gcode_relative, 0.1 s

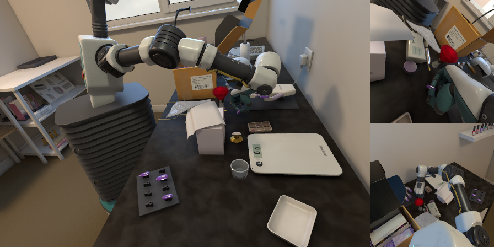R 444 -533 769, 0 -3 -100, -7 100 -3, 0, tips 18 36 107, 19 55 108, 7 44 65, -10 42 58, -21 41 53. Base. Camera -16 -1055 1195, 32 77 -55, 87 -47 -16

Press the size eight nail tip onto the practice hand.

G91 G1 X-0.8 Y-0.2 Z-4.0 A0.0 B0.0 C0.2 S0.0
